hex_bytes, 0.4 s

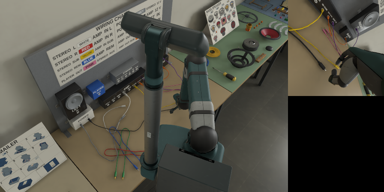R 227 1281 990, 19 97 16, -26 -11 96, 10, tips 17 29 107, 17 65 108, 7 43 74. Base. Camera 1326, 0 77 64, 100 0 0

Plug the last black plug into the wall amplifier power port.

7EB7EA85A80E7FD80FE63800800800800800800800800800800800800
